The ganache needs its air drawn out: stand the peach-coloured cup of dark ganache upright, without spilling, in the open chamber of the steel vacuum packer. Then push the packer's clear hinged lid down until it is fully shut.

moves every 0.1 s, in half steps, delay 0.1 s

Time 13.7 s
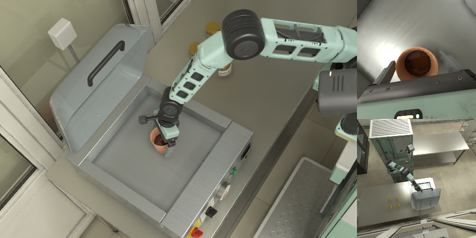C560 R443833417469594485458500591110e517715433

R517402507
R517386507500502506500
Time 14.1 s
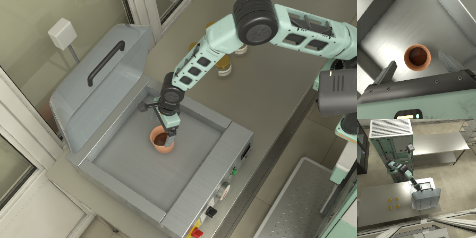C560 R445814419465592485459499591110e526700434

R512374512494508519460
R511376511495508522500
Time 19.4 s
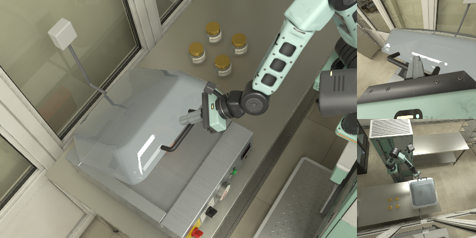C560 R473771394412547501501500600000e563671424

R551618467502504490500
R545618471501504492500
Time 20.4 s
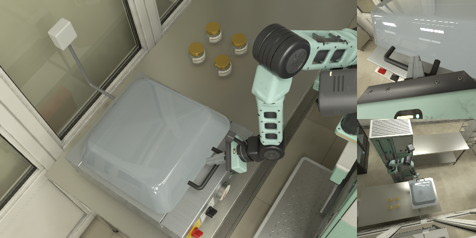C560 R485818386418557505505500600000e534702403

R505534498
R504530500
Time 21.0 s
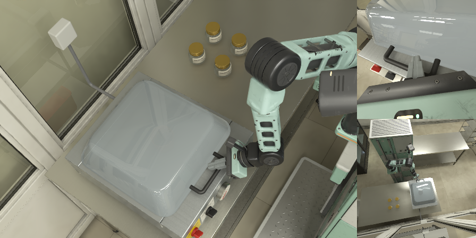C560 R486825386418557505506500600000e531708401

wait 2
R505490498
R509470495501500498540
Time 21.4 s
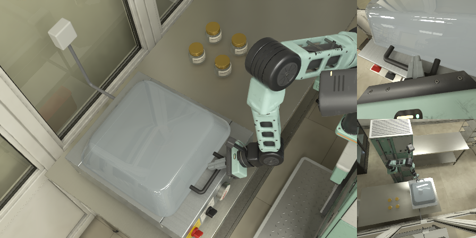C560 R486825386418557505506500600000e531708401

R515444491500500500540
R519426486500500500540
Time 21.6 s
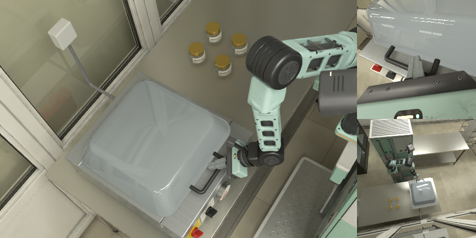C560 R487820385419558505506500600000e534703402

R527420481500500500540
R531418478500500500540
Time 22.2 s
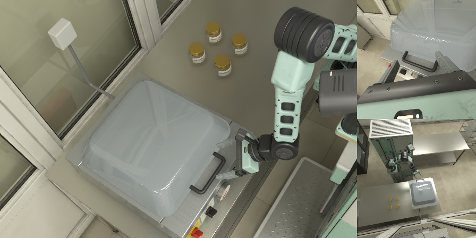C560 R495799379419558505506500600110e550685406

R509478493500500500500
R503490497
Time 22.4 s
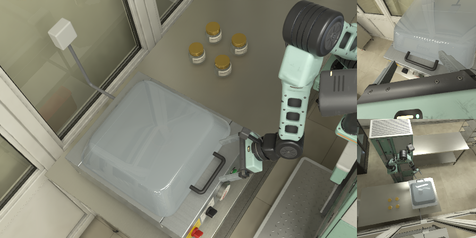C560 R496796378419558505506499600110e553683406

hold
hold
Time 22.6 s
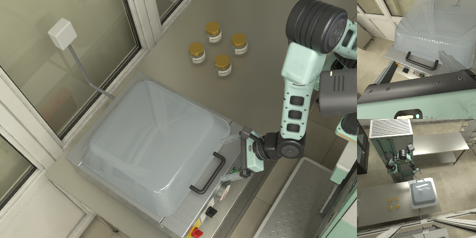C560 R496796378419558505506500600110e553683406

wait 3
R500500500
hold
R499500502
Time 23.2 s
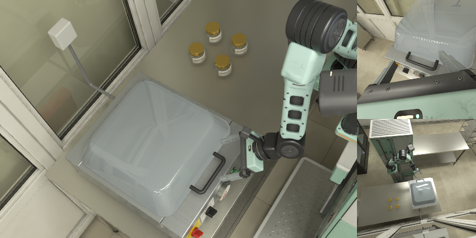C560 R496796378419558505506500600110e553683406

hold
R502500501
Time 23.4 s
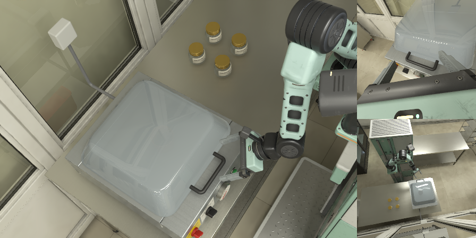C560 R496796379419558505506500600110e552683406

hold
hold
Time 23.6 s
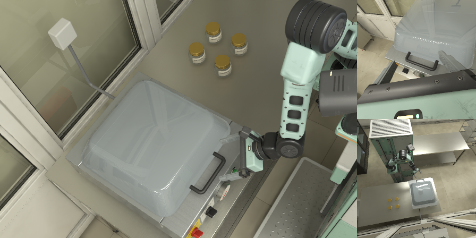C560 R496796379419558505506500600110e552683406

hold
hold
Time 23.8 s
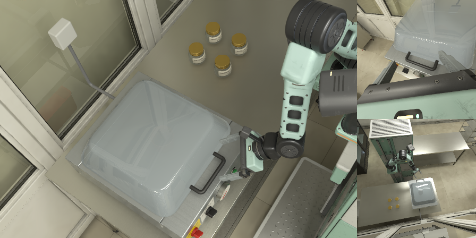C560 R496796379419558505506500600110e552683406

hold
hold
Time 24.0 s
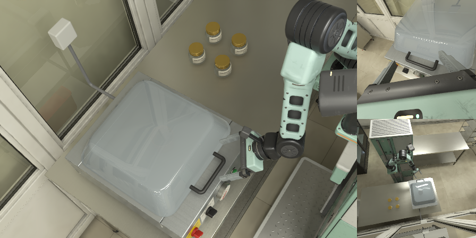C560 R496796379419558505506500600110e552683406

hold
hold
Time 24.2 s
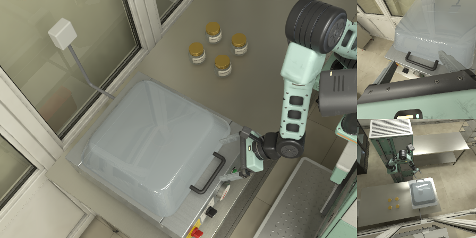C560 R496796379419558505506500600110e552683406

done
